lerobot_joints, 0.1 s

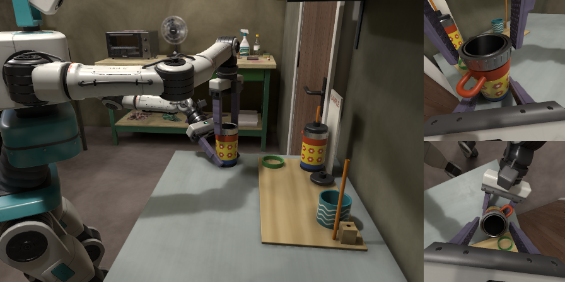R joints 88 25 -78 65 -97 99 -76, 581 -180 135, 0 0 -100, 90 43 0, 86. L joints 54 0 -61 55 -101 43 -43, 583 -188 18, 22 -79 -57, -96 -27 0, 73. Torso joints 351. Camera 75 -1028 489, 43 82 -38, 88 -47 -1
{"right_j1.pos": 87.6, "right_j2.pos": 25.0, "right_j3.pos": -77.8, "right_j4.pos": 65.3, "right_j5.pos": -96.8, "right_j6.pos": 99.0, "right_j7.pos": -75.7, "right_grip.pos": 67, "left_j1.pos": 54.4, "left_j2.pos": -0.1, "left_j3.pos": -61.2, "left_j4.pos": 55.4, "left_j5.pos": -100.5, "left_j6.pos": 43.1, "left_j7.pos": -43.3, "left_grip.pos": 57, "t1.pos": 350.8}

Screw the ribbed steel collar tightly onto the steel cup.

{"right_j1.pos": 87.6, "right_j2.pos": 25.0, "right_j3.pos": -77.7, "right_j4.pos": 65.4, "right_j5.pos": -96.8, "right_j6.pos": 99.0, "right_j7.pos": -75.8, "right_grip.pos": 57, "left_j1.pos": 54.3, "left_j2.pos": -0.1, "left_j3.pos": -61.1, "left_j4.pos": 55.4, "left_j5.pos": -100.4, "left_j6.pos": 43.1, "left_j7.pos": -43.4, "left_grip.pos": 52, "t1.pos": 350.8}
